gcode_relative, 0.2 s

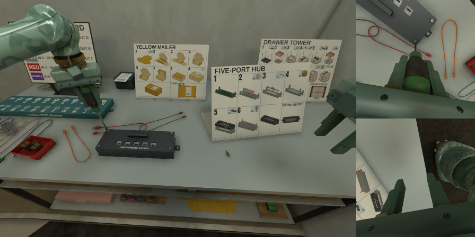R 377 -322 232, 0 0 -100, -100 0 0, 38. L 537 313 197, 0 1 -100, -41 91 1, 29. Base. Camera 175 4 466, 74 4 -68, 5 -100 0

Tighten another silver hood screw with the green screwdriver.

T2 G91 G1 X0.6 Y-1.1 Z0.0 A-0.3 B-0.1 C24.0 S19.0
